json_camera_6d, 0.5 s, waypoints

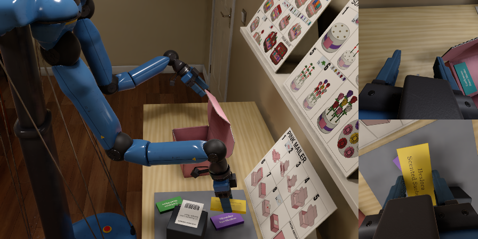R 166 285 1272, 25 84 49, -14 53 -84, 52. L 119 -142 1801, 71 67 21, -24 51 -82, 65. Base. Camera 1049, 1 -84 -54
{"right": {"position": [0.166, 0.285, 1.272], "rotation": [0.959, -0.139, -0.245, -0.138, 0.528, -0.838], "gripper": 0.052}, "left": {"position": [0.119, -0.142, 1.801], "rotation": [0.659, -0.535, -0.529, -0.244, 0.514, -0.823], "gripper": 0.065}, "base": [0.000, 0.000, 0.000]}

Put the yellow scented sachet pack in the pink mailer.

{"right": {"position": [0.118, 0.182, 1.429], "rotation": [0.959, -0.282, -0.014, 0.146, 0.536, -0.832], "gripper": 0.046}, "left": {"position": [0.119, -0.142, 1.801], "rotation": [0.658, -0.535, -0.530, -0.245, 0.513, -0.823], "gripper": 0.065}, "base": [0.000, 0.000, 0.000]}
